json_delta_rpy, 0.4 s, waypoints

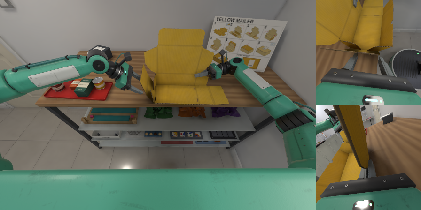R 682 -232 932, -1 96 -27, 98 -5 -20, 3. L 552 82 968, 18 -65 -74, -97 1 -24, 64. Base. Head 0 52. Camera 129 -1 1354, 61 0 -79, -1 -100 0

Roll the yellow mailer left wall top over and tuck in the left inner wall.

{"right": {"position": {"x": -1.1, "y": -0.1, "z": -2.9}, "rotation": {"roll": -0.5, "pitch": -1.2, "yaw": -0.3}, "grip": 0.00}, "left": {"position": {"x": -46.9, "y": -33.7, "z": -0.9}, "rotation": {"roll": -2.7, "pitch": -10.6, "yaw": 5.1}, "grip": 0.81}, "head": {"pan": -0.1, "tilt": 0.0}}
